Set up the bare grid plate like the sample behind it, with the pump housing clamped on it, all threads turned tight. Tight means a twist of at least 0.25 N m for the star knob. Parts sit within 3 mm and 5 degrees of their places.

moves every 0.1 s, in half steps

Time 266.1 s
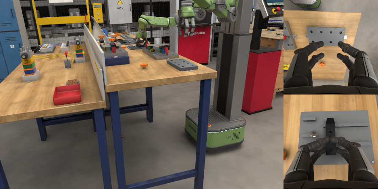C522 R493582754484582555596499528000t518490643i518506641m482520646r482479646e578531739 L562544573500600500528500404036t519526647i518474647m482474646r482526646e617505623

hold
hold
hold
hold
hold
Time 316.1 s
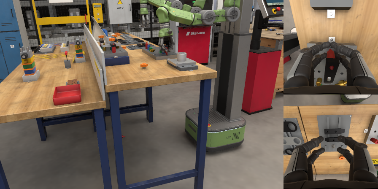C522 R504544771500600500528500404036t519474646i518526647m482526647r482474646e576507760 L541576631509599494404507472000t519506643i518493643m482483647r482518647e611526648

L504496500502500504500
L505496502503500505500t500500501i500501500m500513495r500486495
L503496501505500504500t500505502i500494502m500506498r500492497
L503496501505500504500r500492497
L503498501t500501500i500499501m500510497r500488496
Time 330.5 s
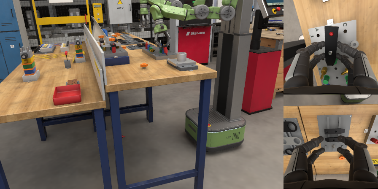C522 R504544771500600500528500404036t519474646i518526647m482526647r482474646e576506760 L537571647518597483402516489025t519520646i518480646m482480646r482520646e603517657

Lt500468484i500543474m500543475r500458475
Lm500542475
Lt500470484
hold
hold
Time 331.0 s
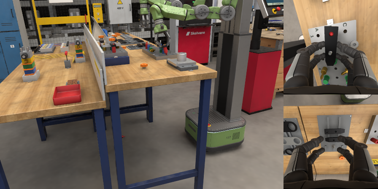C522 R504544771500600500528500404036t519474646i518526647m482526647r482474646e576506760 L536571647518597483402516489023t519519646i518480646m482480646r482519645e603517657

hold
hold
hold
hold
L502494499
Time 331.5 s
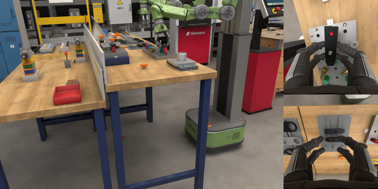C522 R504544771500600500528500404036t519474646i518526647m482526647r482474646e576506760 L536571647518597483402516489023t519519646i518480646m482480646r482519645e603517657

hold
hold
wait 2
L504496498501498502500
L504496498504496503500
L504496498504496503500
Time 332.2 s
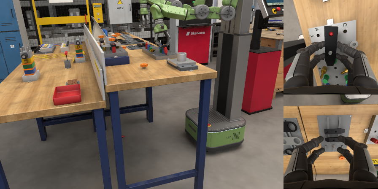C522 R504544771500600500528500404036t519474646i518526647m482526647r482474646e576506760 L536570647517597484402515488023t519519645i518480646m482480646r482519645e603517657

L504494498504496503500
L504494498503496505500
L504496498503496505500
L504496498504496503500
L504496498504496503500
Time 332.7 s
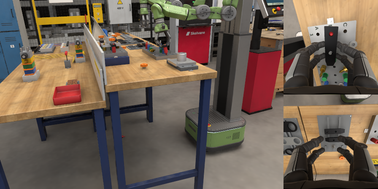C522 R504544771500600500528500404036t519474646i518526647m482526647r482474646e576506760 L537570647514598488402512485023t519519645i518480646m482480646r482519645e605517656

L504494498504496503500
L504494500503498505500
L504494498503498505500
L504496498504496503500
L504494498504496503500
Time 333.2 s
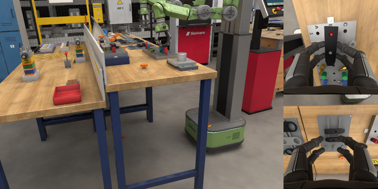C522 R504544771500600500528500404036t519474646i518526647m482526647r482474646e576506760 L537569647511599491402509482023t519519645i518480646m482480646r482519645e607518655

L504494498505496504500
L504496498503496505500
L504496498502496504500
L504496498504496503500
L504494498504496503500
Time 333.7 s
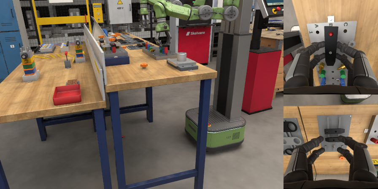C522 R504544771500600500528500404036t519474646i518526647m482526647r482474646e576506760 L537569647508600494402507479023t519519645i518480646m482480646r482519645e608518654

L504494498503496505500
L504494498503496505500
L504494500502496504500
L504494500504496503500
L504494498504496503500
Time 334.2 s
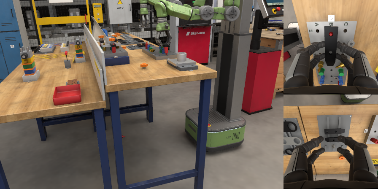C522 R504544771500600500528500404036t519474646i518526647m482526647r482474646e576506760 L537568647505600497403504476023t519519645i518480646m482480646r482519645e610519654

L505496497502496504500
L504496498503496505500
L504494498505496504500
L504494498504498503500
L504494498505500502500
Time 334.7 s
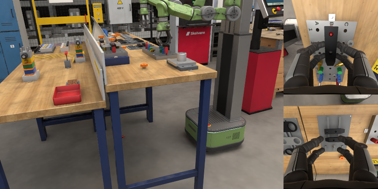C522 R504544771500600500528500404036t519474646i518526647m482526647r482474646e576506760 L537567647501600500404502472023t519519645i518480646m482480646r482519645e612519653

L504494498505500502500
L504494498505500502500
L504494498505500502500
L504494498505500502500
L504494498507500501500
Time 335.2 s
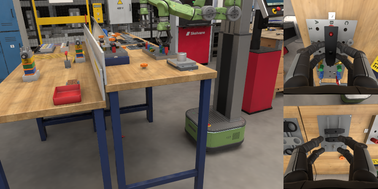C522 R504544771500600500528500404036t519474646i518526647m482526647r482474646e576506760 L537567647500600506404501473023t519519645i518480646m482480646r482519645e613519652

L504494498508500503500
L504494498506500504500
L504494498505500502500
L502494499505500502500
hold
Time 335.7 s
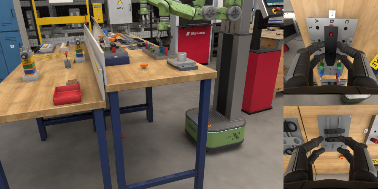C522 R504544771500600500528500404036t519474646i518526647m482526647r482474646e576506760 L537566647498599511404501473023t519519645i518480646m482480646r482519645e613519650

L502496499503500501500
L504496498503500501500
hold
hold
hold
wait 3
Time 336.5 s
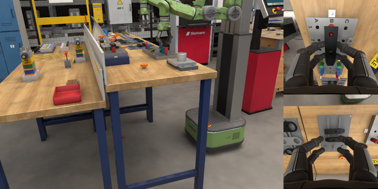C522 R504544771500600500528500404036t519474646i518526647m482526647r482474646e576506760 L537566647498599513404501473023t519519645i518480646m482480646r482519645e614519650

hold
L503498501
hold
hold
L502498499
hold
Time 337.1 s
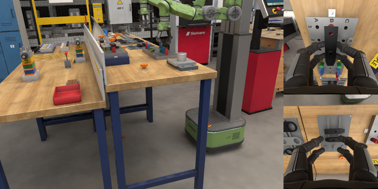C522 R504544771500600500528500404036t519474646i518526647m482526647r482474646e576506760 L537566647498599513404502473023t519519645i518480646m482480646r482519645e614519650

L504494498
L503476496
L499464489
L485476458497500499500
L470500423495500498500
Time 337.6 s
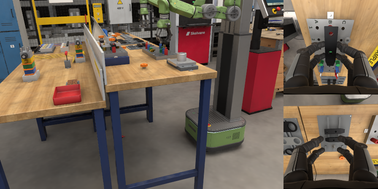C522 R504544772500600500528500404036t519474646i518526647m482526647r482474646e576506760 L536561643498599512404501473023t519519645i518480646m482480646r482519645e611516649

L461516401492500497500
L458524396492500497500
L457524394490500498500
L458524396490500498500
L463532406491500500500t500472486i500543474
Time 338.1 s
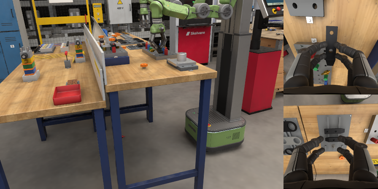C522 R503544771500600500528500404036t519474646i518526647m482526647r482474646e576506760 L524568616502600506404503473015t519515644i518484645m482481646r482520645e596514637

L471544421491500500500t500477489i500538476m500542474r500458476
L481556445
L491562469495500503500
L497550486t500477488r500457475
L501530497r500458476
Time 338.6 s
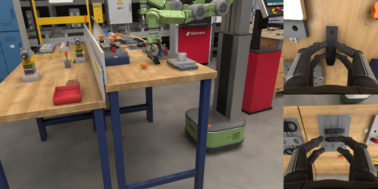C522 R504544771500600500528500404036t519474646i518526647m482526647r482474646e576506760 L519582603503600502404503472014t519515645i518484645m482481646r482520646e589516630

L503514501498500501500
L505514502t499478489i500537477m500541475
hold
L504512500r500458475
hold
